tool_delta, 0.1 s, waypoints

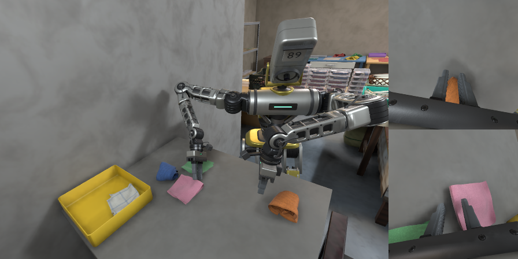R -36 608 693, -4 76 -65, -51 -57 -64, 32. L 202 525 518, -15 99 -4, 31 8 95, 20. Base. Camera 637, -4 45 89, 100 8 0

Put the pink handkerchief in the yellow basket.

R497509509500500500500 L499500500 B500500500
